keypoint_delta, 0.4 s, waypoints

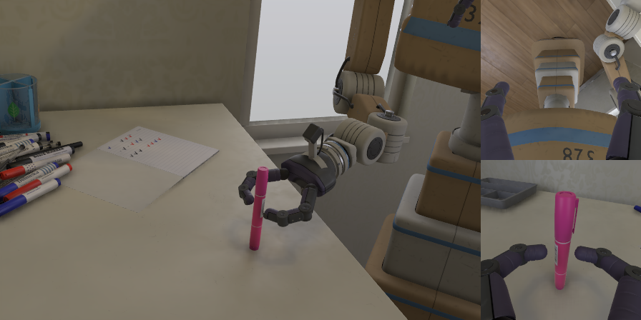R 56 408 650, -74 25 -62, -64 0 77, 30, tips 0 -23 130, 0 23 130. L 413 139 786, 0 100 0, -90 0 43, 126, tips 0 75 146, 0 -74 147. Camera 482, 4 45 89, 100 -9 0

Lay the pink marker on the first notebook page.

R501499500492502510506502494t500505500i500494500 L499500499
